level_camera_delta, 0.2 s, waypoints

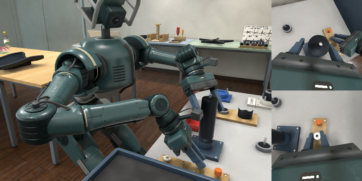R 181 414 531, 62 77 -16, -24 -2 -97, 23. L 238 314 655, 29 76 -58, -89 0 -45, 80. Base. Camera 1245, 0 35 94, 100 1 0

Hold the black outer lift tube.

R500500501500500500492 L500500501500500500500 B500500500
